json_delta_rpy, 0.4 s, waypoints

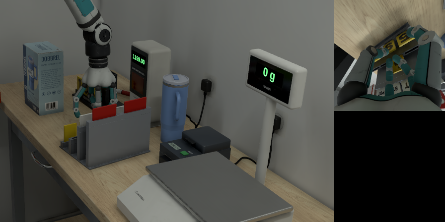R 554 15 100, 1 -7 -100, 12 -99 7, 16, tips 0 -16 147, 67 -22 147, 9 13 147, -9 13 147, -67 -22 147. Camera -186 -1474 791, 52 77 -38, 84 -53 6

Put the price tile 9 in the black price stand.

{"arm": {"position": {"x": 0.0, "y": -0.7, "z": -24.2}, "rotation": {"roll": 0.0, "pitch": -0.1, "yaw": 0.0}, "thumb": {"thumb_x": 0.0, "thumb_y": 0.1, "thumb_z": 0.0}, "index": {"index_x": 0.1, "index_y": 0.5, "index_z": 0.1}, "middle": {"middle_x": -0.1, "middle_y": -0.1, "middle_z": 0.0}, "ring": {"ring_x": 0.3, "ring_y": 0.0, "ring_z": 0.1}, "little": {"little_x": -0.1, "little_y": 0.5, "little_z": 0.0}}}
